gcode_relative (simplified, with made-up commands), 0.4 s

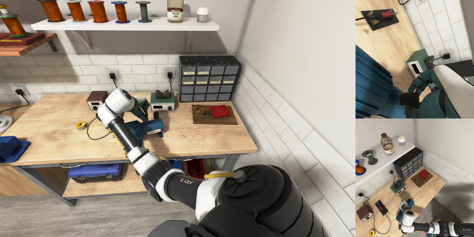R 558 -348 962, -23 -35 -91, 83 -56 0, 25, tips 14 25 124, 24 64 125, 7 65 125, -10 40 66, -21 39 60. Base. Head -46 42. Camera 65 -63 1465, 50 -53 -68, -72 -70 2

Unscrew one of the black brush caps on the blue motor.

G91 G1 X-1.0 Y-0.1 Z0.2 A0.2 B0.1 C28.5 S21.5
M100 (thumb) 0.4 3.5 -0.5
M100 (index) -0.4 1.3 0.1
M100 (middle) 0.1 -2.7 0.0
